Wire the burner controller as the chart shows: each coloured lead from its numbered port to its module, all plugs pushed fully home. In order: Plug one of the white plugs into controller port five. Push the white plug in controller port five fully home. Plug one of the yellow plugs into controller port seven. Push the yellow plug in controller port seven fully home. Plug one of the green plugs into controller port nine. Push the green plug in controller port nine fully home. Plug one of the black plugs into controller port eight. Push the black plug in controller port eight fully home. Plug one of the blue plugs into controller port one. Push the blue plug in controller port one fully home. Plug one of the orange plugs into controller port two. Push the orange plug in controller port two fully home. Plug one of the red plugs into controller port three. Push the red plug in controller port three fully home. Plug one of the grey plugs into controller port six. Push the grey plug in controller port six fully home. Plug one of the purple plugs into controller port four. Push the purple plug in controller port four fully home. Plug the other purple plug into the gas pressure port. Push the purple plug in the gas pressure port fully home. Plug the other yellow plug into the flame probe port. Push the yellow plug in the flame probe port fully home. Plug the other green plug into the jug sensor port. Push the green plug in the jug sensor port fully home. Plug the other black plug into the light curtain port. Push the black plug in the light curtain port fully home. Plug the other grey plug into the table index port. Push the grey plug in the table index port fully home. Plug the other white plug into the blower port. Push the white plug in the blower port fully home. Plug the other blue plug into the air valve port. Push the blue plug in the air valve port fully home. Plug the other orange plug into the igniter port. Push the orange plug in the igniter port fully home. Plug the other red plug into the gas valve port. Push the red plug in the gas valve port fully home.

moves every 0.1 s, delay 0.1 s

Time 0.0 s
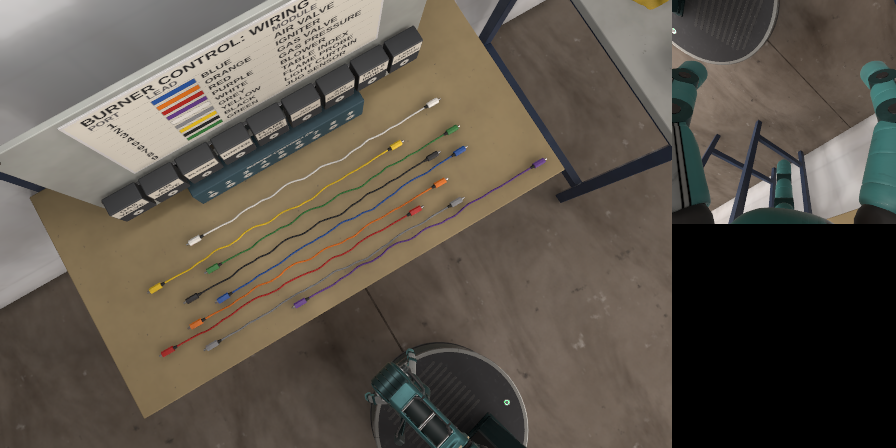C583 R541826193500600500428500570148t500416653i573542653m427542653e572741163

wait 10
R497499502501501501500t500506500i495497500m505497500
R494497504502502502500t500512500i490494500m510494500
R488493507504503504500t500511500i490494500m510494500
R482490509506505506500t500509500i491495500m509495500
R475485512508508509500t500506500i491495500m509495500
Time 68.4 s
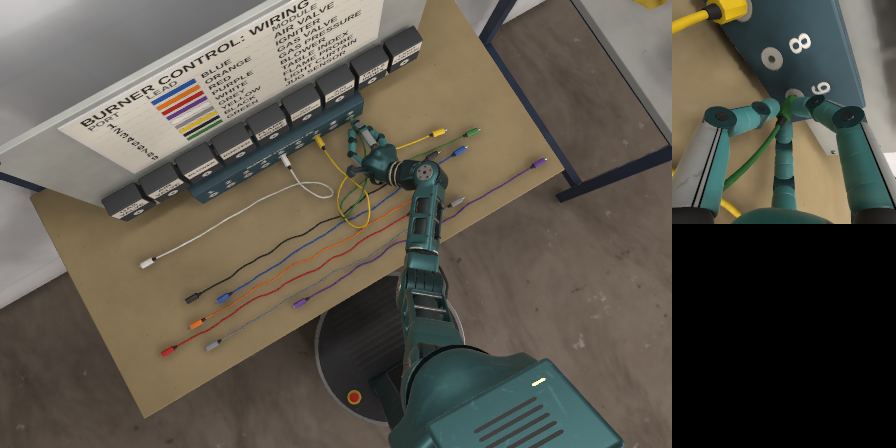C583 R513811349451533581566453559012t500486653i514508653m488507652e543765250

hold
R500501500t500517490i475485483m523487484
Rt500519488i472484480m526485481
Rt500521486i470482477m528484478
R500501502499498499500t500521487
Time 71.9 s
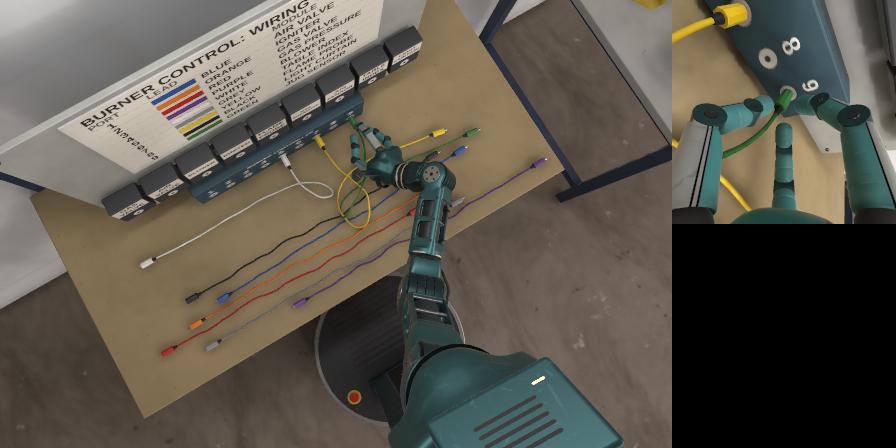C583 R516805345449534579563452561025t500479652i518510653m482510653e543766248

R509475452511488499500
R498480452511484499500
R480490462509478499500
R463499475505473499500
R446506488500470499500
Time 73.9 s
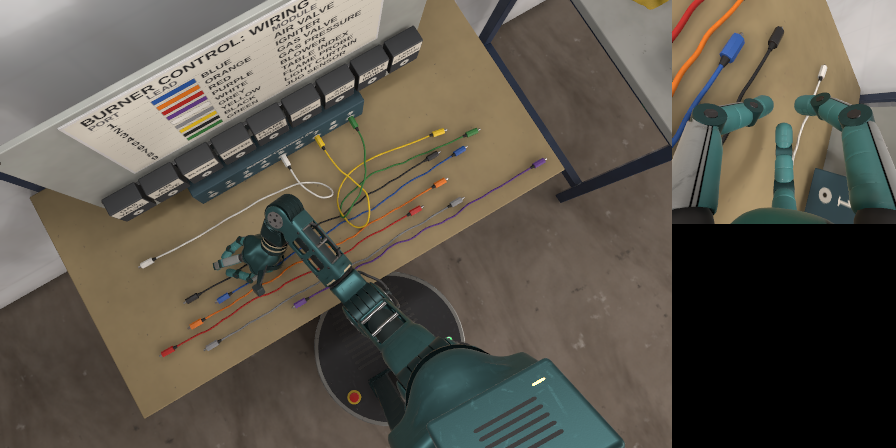C583 R434807263421557478448456574025t500479652i518510652m482510653e518766241

R481502471500493494500
R488501480499495496500
R494500490499497498500
R498500496
hold
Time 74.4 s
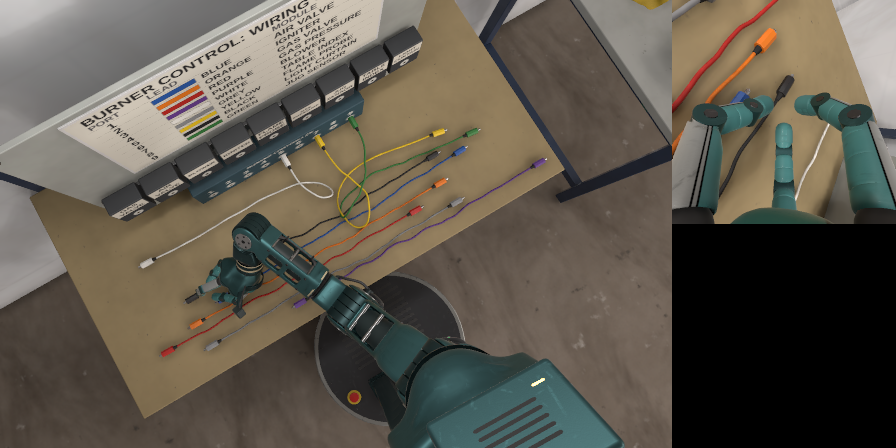C583 R427808251428563470438462568025t500479652i518510652m482510653e510764240

hold
R489503497500497500500
R479507494500493500500
R473512492500490500500
R475516491500491500500
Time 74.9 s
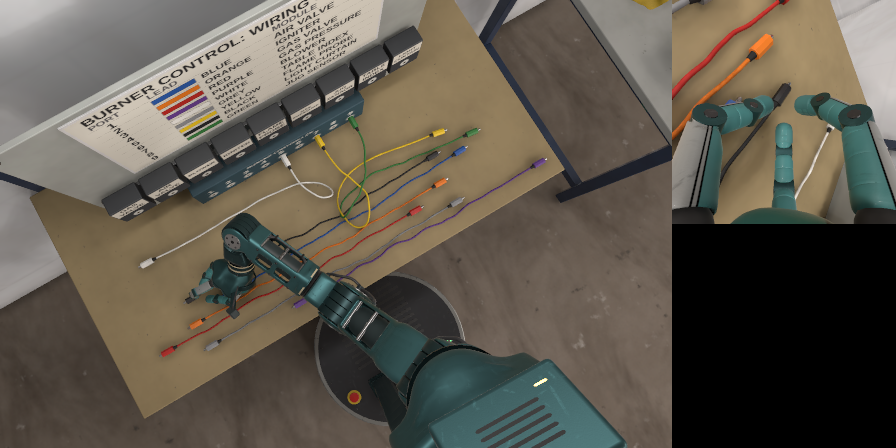C583 R421810249430563465434461564025t500479652i518510652m482510653e505761242

R483517493501494500500
R492515496
R498510498
hold
Rt500498501
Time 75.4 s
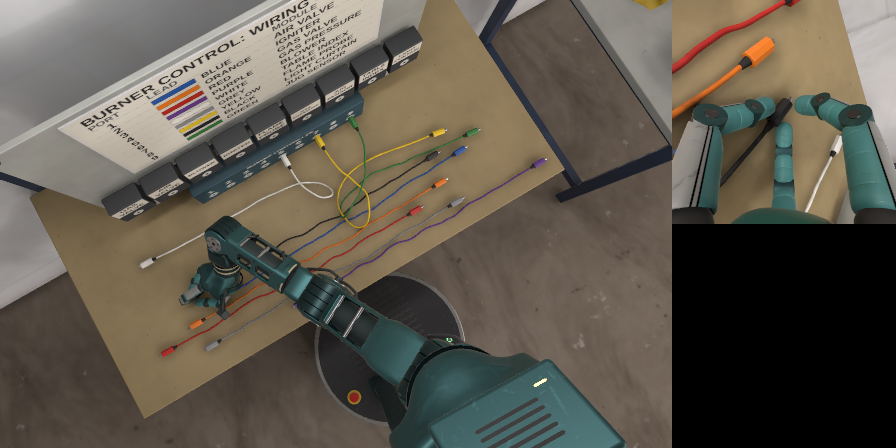C583 R415816246432562461429460559023t500481651i518510652m483510652e495754246

Rt500497501
Rt500500501i498499500m502499500
Rt500502501i496498500m504498500
Rt500502501
Rt500500501i496498500m500500501
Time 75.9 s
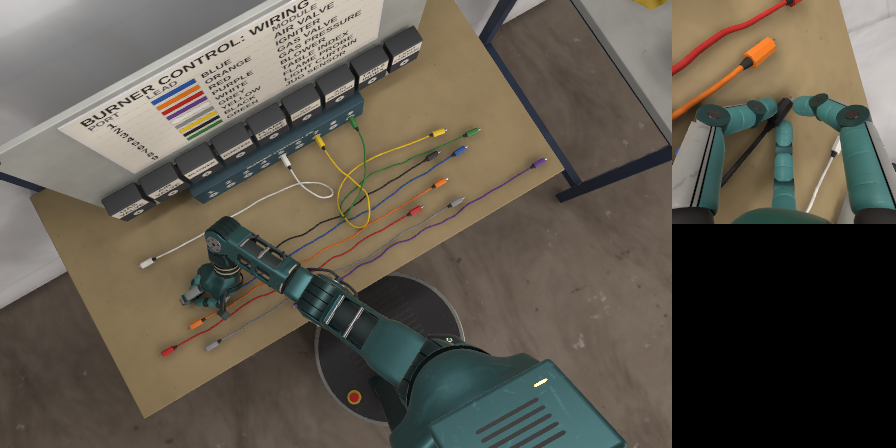C583 R415816246433563461429461559017t500484651i516509652m486508652e495755246

Ri499499499m501499499
Rt500503499i494497497m507496497
Rt500507496i490494494m512493493
Rt500508496i489494494m513492493
Rt500508496
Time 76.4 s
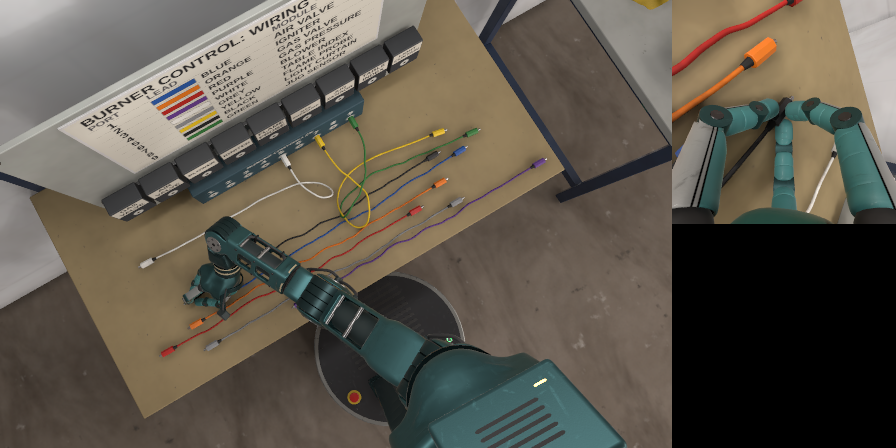C583 R415816246433563461429461559008t500485651i507504648m487507652e495755246

hold
Ri498499499
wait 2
R502494503500502500500
R506486505500506500500
R516479509501512501500t500507497i500500501m510494494
R527477510501517502500t500506498i501500501m509494495
